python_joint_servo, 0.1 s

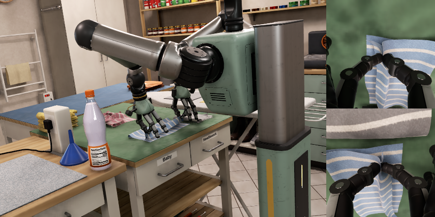R joints 119 36 -125 120 -55 12 -8, 460 -141 904, 1 14 -99, -100 1 -1, 0, tips 0 -9 144, 23 78 145, 0 7 145, -23 78 145. L joints 118 31 -123 121 -55 12 -2, 445 100 905, 0 -14 -99, 100 -1 0, 0, tips 0 12 146, 23 -78 145, 0 -3 148, -23 -87 141. Torso joints 686. Base. Camera -604 1096 1347, 67 -70 -24, -74 -67 -10
right.servo_j([2.073, 0.625, -2.188, 2.100, -0.968, 0.208, -0.138])
right.gripper.move(0.000)
right.move_thumb(0.000, -0.009, 0.144)
right.move_index(0.023, 0.078, 0.145)
right.move_middle(0.000, 0.007, 0.145)
right.move_ring(-0.023, 0.078, 0.145)
left.servo_j([2.056, 0.533, -2.141, 2.118, -0.955, 0.202, -0.042])
left.gripper.move(0.000)
left.move_thumb(0.000, 0.012, 0.146)
left.move_index(0.023, -0.078, 0.145)
left.move_middle(0.000, -0.003, 0.148)
left.move_ring(-0.023, -0.087, 0.141)
torso.move(0.686)
base.move(0.000, 0.000, 0.000)

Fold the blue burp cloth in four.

right.servo_j([2.062, 0.626, -2.194, 2.095, -0.963, 0.198, -0.146])
right.move_thumb(0.000, -0.001, 0.140)
right.move_index(0.023, 0.077, 0.145)
right.move_middle(0.000, -0.006, 0.139)
left.servo_j([2.045, 0.527, -2.143, 2.113, -0.951, 0.192, -0.042])
left.move_thumb(0.000, -0.001, 0.140)
left.move_middle(0.000, 0.016, 0.137)
